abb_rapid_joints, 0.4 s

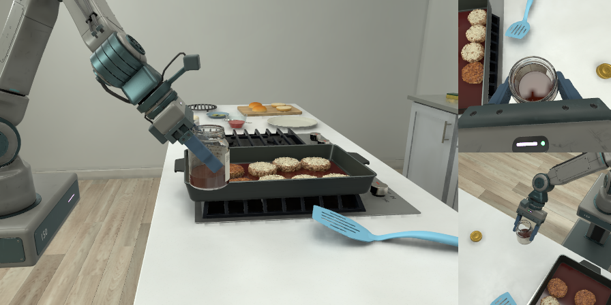R joints 153 -24 108 119 80 46 86, 541 -216 1117, 66 0 -75, 0 -100 0, 72. Torso joints 556. Camera 511 -864 1323, 9 95 -29, 100 -9 0
MoveAbsJ [152.6,-23.5,107.6,119.4,80.0,45.7,85.7], vmax, fine, tool0;
g_MoveTo 71.6;
Set_torso [556.3];

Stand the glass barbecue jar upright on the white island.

MoveAbsJ [159.9,-33.5,108.8,117.1,90.2,42.2,91.4], vmax, fine, tool0;
g_MoveTo 61.5;
